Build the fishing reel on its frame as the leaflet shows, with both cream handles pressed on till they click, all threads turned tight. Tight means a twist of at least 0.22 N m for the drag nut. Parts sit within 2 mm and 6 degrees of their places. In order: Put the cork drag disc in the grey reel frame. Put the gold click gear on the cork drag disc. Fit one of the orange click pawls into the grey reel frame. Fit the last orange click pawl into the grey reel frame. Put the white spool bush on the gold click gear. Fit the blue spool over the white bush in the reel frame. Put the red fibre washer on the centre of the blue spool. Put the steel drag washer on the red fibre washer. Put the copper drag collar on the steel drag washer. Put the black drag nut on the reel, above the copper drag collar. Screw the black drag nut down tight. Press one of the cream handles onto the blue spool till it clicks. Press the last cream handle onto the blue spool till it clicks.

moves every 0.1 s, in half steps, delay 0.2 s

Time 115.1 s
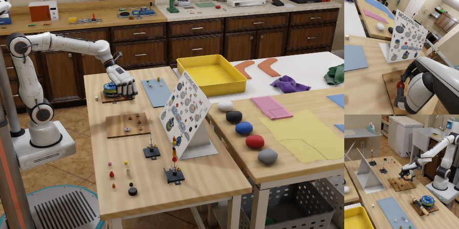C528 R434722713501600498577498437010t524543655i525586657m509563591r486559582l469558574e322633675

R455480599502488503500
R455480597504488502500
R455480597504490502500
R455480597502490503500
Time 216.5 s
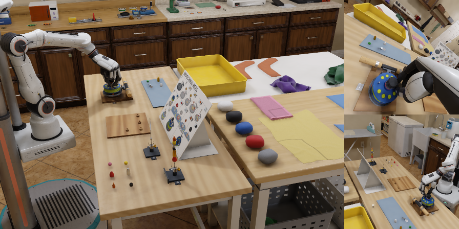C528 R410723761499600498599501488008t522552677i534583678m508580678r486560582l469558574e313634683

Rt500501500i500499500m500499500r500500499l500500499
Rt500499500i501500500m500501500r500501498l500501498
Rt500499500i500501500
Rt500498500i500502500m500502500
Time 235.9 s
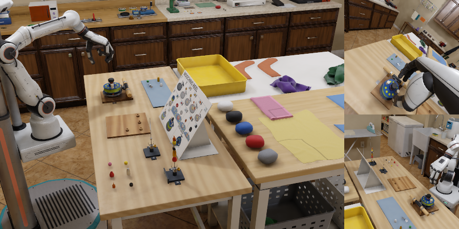C528 R395690769499600500592501539060t522526676i534607678m509607678r486557593l470556585e305639671

done
